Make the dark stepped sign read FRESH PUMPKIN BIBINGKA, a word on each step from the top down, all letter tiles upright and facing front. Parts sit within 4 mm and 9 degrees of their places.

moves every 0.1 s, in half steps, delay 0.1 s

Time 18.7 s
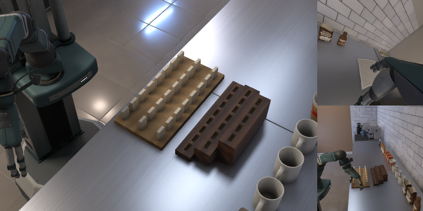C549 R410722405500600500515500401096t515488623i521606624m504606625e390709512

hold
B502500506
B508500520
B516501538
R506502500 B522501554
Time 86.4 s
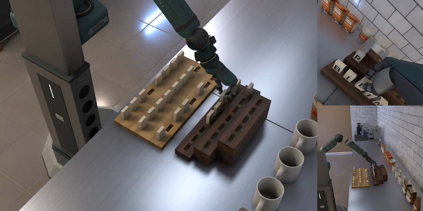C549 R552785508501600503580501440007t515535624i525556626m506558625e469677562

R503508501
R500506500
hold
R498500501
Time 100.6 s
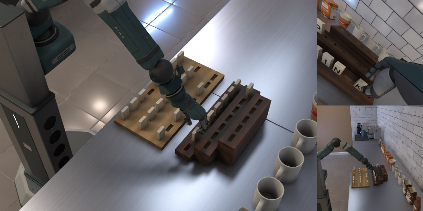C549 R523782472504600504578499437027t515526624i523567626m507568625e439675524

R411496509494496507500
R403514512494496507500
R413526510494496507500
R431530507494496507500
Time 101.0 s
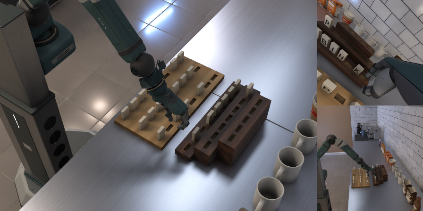C549 R506780474500600500579499439026t515526624i523567626m507567625e430666527

R458528504
R480520500
R493510499
hold
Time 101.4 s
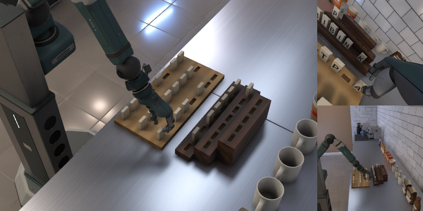C549 R496786475498600497580500441026t515526624i523567626m507567625e428665526

hold
hold
hold
R502514499t500505500i500494500m500495500
R502528499
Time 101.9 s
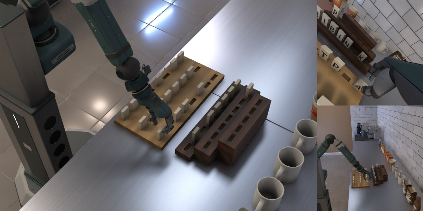C549 R496786475498600497580500441026t515526624i523567626m507567625e429666526

R500532500t500505500i500494500m500495500
R500524500t500505500i500494500m500495500
R498514501t499504500i500494500m500495500
Rt499505500i500493500m500495500
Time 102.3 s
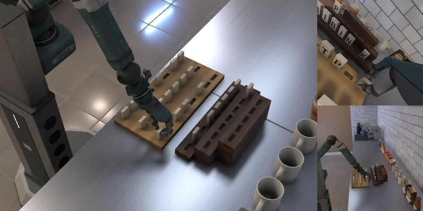C549 R496792475497600497580500441012t516533625i524559626m507560625e431668524

Rt499500500i500498499m500495500
Rt500503499i500497499m500499499
Rt501510497i499495498m499497498
Rt502517494i499492497m499495497
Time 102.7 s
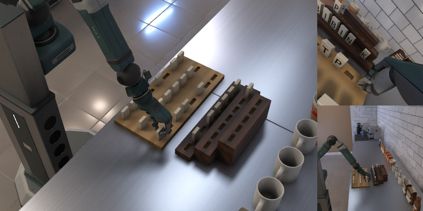C549 R496792475497600497580500440010t515532625i524557626m507557626e431668524

Rt502518494i498491497m499493497
hold
R500498500t502516495
R500488500
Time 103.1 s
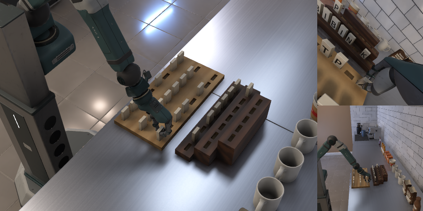C549 R496792475497600497580500440007t515535624i524557626m506557625e431668524

R502476499
R515464494
R532462484
R558468467502500499500
